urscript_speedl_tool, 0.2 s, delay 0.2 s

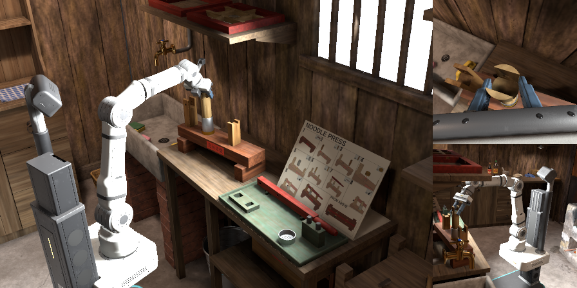R -91 828 2033, 26 74 62, 92 1 -40, 43. Camera 1129, -2 47 88, 100 5 0

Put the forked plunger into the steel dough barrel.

speedl(in_tool([-0.010, -0.001, 0.015, 0.00, 0.00, 0.00]), a=5)
rq_move(188)
